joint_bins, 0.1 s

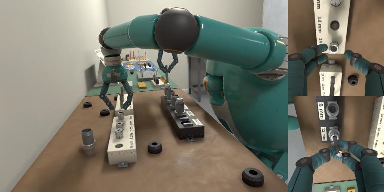R joints 135 78 -69 137 -58 89 -89, 315 -139 1033, 7 5 -100, 100 1 7, 0, tips 0 -8 145, 12 12 147, -12 0 143. L joints 125 51 -84 87 -74 89 62, 541 82 953, 0 1 -100, 100 -1 0, 32, tips 0 25 145, 12 -24 146, -12 -24 146. Torso joints 394. Base. Camera 487 778 1175, -6 -96 -27, -99 8 -7

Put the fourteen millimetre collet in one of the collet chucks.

128 128 128 128 128 128 128 0 128 128 128 128 128 128 128 128 128 128 128 128 129 128 127 128 66 128 128 128 128 128 128 128 128 128 128 128 128 128
